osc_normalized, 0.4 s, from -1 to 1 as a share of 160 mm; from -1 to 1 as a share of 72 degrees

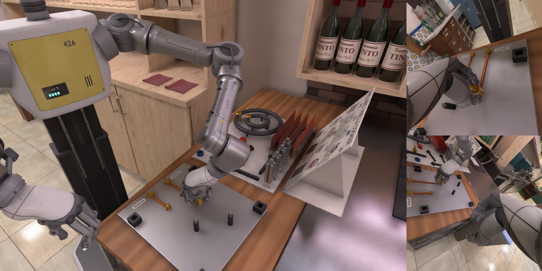R 564 -176 221, 0 0 -100, 64 77 0, 38, tips 14 24 134, 25 78 135, 6 78 135, -11 78 131. L 549 166 42, 0 2 -100, 70 72 1, 27, tips 15 -29 134, 26 -73 135, 7 -73 136, -11 -43 71. Base. Camera 990 -165 676, -63 52 -58, 66 75 -5

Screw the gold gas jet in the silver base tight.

[-0.001, 0.003, 0.001, 0.000, 0.000, 0.000, 0.26, 0.000, 0.000, 0.000, 0.000, 0.000, 0.000, 0.000, 0.000, 0.000, 0.000, 0.000, 0.000, -0.001, 0.005, -0.004, 0.004, -0.006, 0.550, 0.47, 0.000, 0.000, 0.000, 0.000, 0.000, 0.000, 0.000, 0.000, 0.000, 0.000, 0.000, 0.000, 0.000, 0.000, 0.000]
